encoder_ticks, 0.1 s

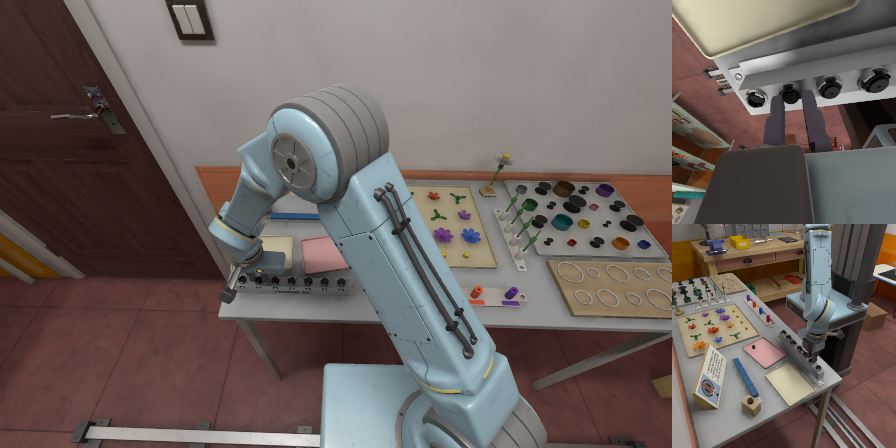R joints -42 40 13 110 -23 34 56, 367 388 64, 1 4 -100, -2 -100 -4, 18. Torso joints 494. Base. Camera 16 186 697, 63 1 -77, 2 -100 0
1571,2505,2192,3296,1787,2433,2688,18,494,0,0,2048

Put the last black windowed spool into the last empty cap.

1575,2495,2189,3297,1794,2442,2694,18,494,0,0,2048
